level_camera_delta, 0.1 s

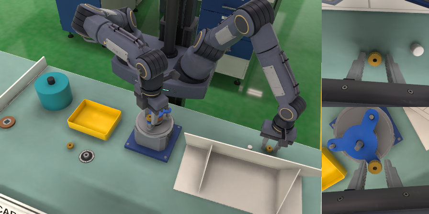R -1 738 618, 0 100 0, 65 0 -76, 31. L 449 901 621, 0 100 -1, -94 0 35, 36. Base. Camera 916, 3 74 67, 100 -4 0

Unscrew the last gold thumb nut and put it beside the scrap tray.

R500499500500557500500 L500500500 B500500500
